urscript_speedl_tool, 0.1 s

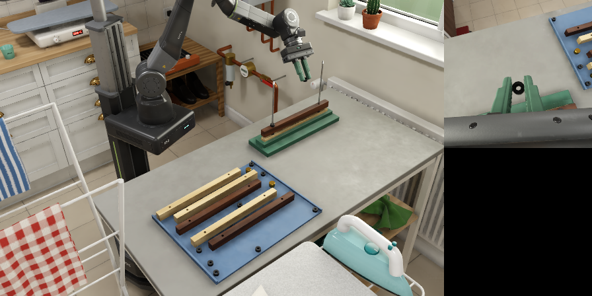R 276 846 1545, 28 74 -61, -91 0 -42, 17. Base. Camera 1146, -2 60 80, 100 4 0

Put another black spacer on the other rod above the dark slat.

speedl(in_tool([-0.060, -0.209, -0.120, 0.23, -0.03, -0.24]), a=5)
rq_move(255)
set_base([0.000, 0.000, 0.00])
